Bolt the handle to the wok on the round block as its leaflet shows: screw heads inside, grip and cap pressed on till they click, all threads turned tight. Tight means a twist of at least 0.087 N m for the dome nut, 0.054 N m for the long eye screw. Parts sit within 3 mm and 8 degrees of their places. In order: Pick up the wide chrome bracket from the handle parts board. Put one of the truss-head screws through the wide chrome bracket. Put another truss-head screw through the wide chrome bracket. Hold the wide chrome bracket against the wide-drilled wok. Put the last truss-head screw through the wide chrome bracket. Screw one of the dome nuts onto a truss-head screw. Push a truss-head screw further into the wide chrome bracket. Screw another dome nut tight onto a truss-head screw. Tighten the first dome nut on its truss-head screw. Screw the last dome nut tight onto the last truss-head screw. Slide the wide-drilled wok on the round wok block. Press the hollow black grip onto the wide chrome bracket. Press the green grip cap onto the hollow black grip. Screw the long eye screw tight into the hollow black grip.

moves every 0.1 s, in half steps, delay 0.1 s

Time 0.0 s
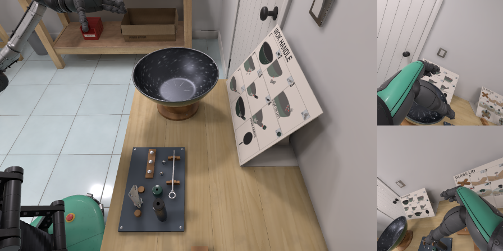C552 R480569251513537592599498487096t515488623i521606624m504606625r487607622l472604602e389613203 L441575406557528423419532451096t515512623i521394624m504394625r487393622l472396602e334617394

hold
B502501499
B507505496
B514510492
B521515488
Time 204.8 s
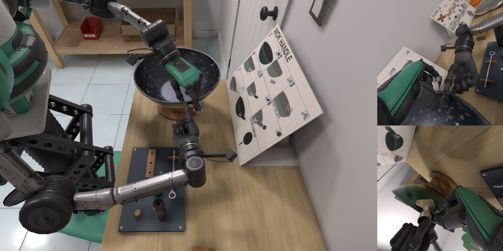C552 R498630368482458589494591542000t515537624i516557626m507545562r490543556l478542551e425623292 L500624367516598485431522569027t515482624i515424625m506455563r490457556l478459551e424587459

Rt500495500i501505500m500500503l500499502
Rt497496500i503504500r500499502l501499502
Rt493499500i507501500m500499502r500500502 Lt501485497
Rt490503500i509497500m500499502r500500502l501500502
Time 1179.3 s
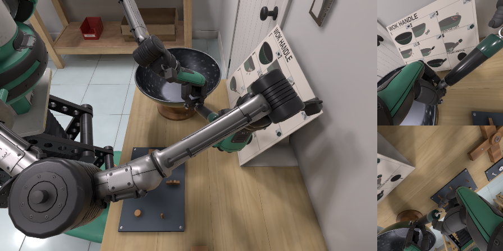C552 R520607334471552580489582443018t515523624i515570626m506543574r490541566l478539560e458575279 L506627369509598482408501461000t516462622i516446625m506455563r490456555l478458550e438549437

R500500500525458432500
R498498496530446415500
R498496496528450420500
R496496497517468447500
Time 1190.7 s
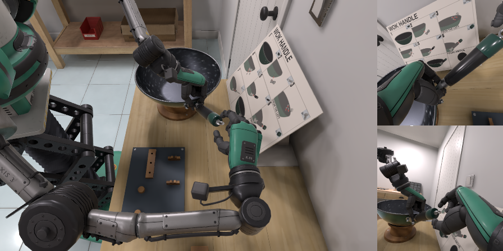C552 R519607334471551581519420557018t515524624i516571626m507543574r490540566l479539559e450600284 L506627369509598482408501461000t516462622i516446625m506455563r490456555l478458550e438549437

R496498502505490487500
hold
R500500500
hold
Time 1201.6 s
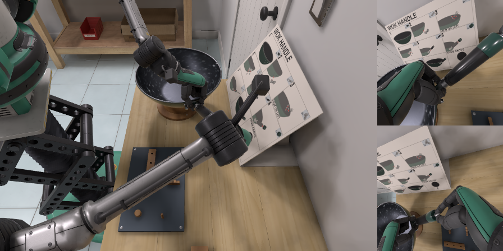C552 R519607334470551580575565487000t510537624i517551625m507544564r490543556l478541551e439575259 L506628369509598482408501461000t516462623i516447624m506455563r489457555l478458550e438549437

Rt506480500i497526497m500499507r500499504l501499504 Lt504473487i505525486
Rt502492500i499512499m500500505r500499507l501498504 Lt504481492i504519491
Rt500502500i500501501m500501504r500499505l500499504 Lt503489496i502513495m500500499
Ri501494502r500498503l500500504
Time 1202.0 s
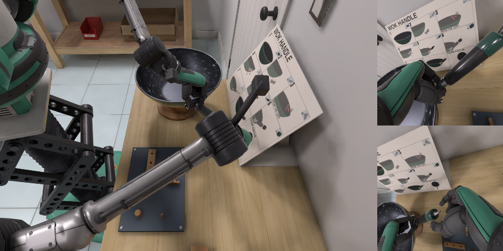C552 R519607334469551580575565487027t516518624i514577623m507543572r490541563l479539556e439575259 L506628369509598482408501461000t516461622i516447624m506455563r489457555l478458550e438549437

Rt499504500r500500502 Lt503488496
Ri500497501r500500501
hold
hold
hold
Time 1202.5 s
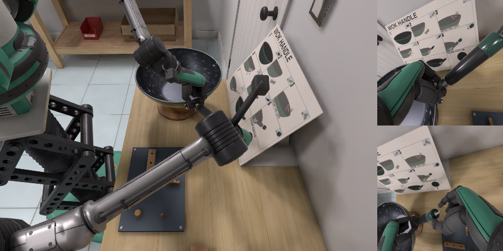C552 R519607334469551580575565487019t515523624i515570626m507544574r490540566l478539559e439575259 L506628369508598482408501461000t516462623i517446625m506455562r489457555l478458550e438549437

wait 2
Lt501494498i500507497
Lt500499500i500501500
Lt500501500i500499500
Lt501502500i501499500
Li500498500
Lt500502500i500498500
Lt499509500i499489499m500500503r500502504l500501503
Lt499514501i499485500m500502506
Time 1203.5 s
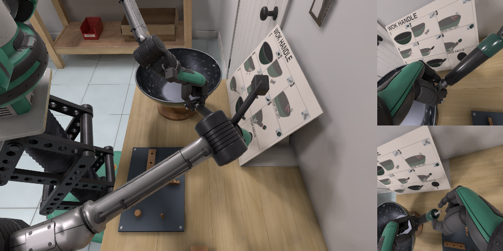C552 R519607334469551580575565487019t515523624i515570626m507544574r490540566l478539559e439575259 L506627369509598482408501461004t516466623i517441625m506455562r489457556l478458551e438549437

Li498487500m500502509r500502507l501502506
Lt499507501m500502508r500500504l501501503
Lm500500506r500500502
Lr500500502l500500502
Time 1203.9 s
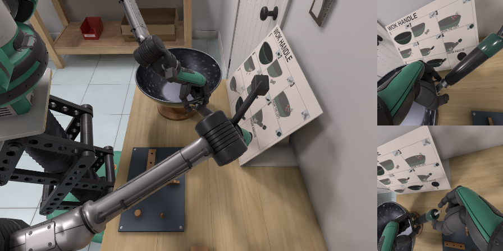C552 R519607334469551580575565487019t515523624i515570626m507544574r490540566l478539559e439575259 L506627369509598482408501461021t515478624i515428625m506457571r490459562l478460556e438549437

hold
Lm500500501
Lr500500502l501500502
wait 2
R504492489 L499484503r500501501
R508486479 L496466506
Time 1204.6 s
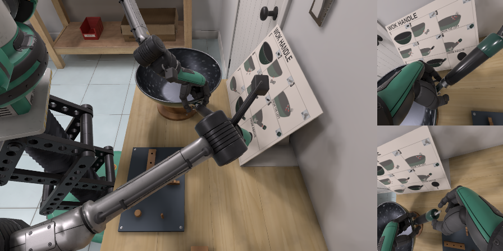C552 R519607334469551580575565487019t515523624i515570626m507544574r490540566l478539559e439575259 L506627369508598482408501461022t515479625i515428625m506457574r490459565l479461559e438549437

R510478466 L491446513
R511472459e499496498 L484434519e486458527
R504468454e491480491 L473432522e478454533
R495470453 L466440525e479458535
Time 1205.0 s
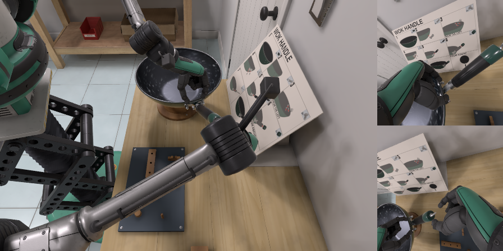C552 R521602327470551580575565487019t515523624i515570626m507544574r490540566l478539559e438573258 L504616372509598482408501461021t515479625i515428625m506457574r490460566l479460559e435541443

R492474460 L467452523
R491482471 L473466517
R495490485 L485482510
hold
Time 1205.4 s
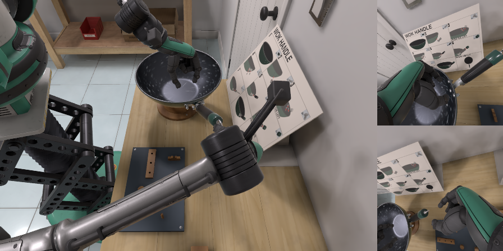C552 R520598320470551580575565487019t515523624i515570626m507544574r490540566l478539559e436569256 L498608376509598482408501461021t515479625i515428625m506457574r490460566l479460559e432537448

hold
hold
hold
hold
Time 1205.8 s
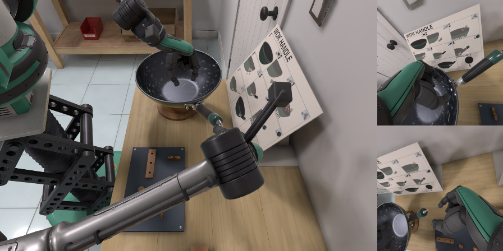C552 R520598319469551580575565487019t515523624i515570626m507544574r490540566l478539559e435569256 L497607376508598482408501461021t515479625i515428625m506457574r490460566l479460559e431536449

hold
hold
hold
hold
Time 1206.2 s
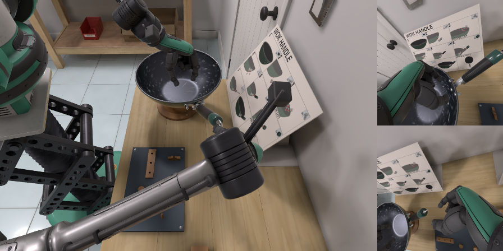C552 R520598319469551580575565487019t515523624i515570626m507544574r490540566l478539559e435569256 L497607376508598482408501461021t515479625i515428625m506457574r490460566l479460559e431536449

hold
hold
hold
hold
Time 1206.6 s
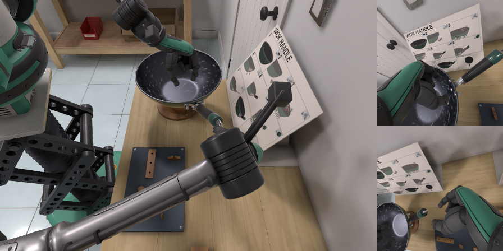C552 R520598319469551580575565487019t515523624i515570626m507544574r490540566l478539559e435569256 L497607376508598482408501461021t515479625i515428625m506457574r490460566l479460559e431536449

done
